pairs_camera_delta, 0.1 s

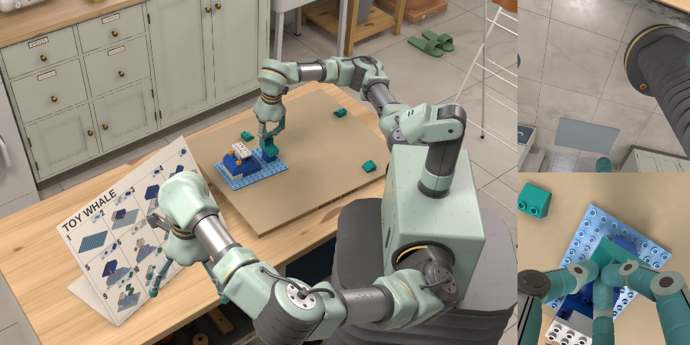R 24 -115 1957, -8 65 76, 51 68 -53, 2, tips 0 -14 147, 7 2 143, -5 3 142. L -134 213 1312, -1 73 69, 10 -68 72, 142, tips 0 82 147, 71 -41 147, -71 -41 147. Base. Camera 2253, 1 -73 -68

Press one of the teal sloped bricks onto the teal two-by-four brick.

R: position x=-1 y=-5 z=-3 rotation rx=-0.1 ry=+0.3 rz=-0.7 grip=+30 thumb thumb_x=+0 thumb_y=+0 thumb_z=+0 index index_x=+17 index_y=+14 index_z=+10 middle middle_x=-21 middle_y=+14 middle_z=+11 | L: position x=-1 y=-2 z=+2 | base forward=+0 left=+0 turn_left=+0.0
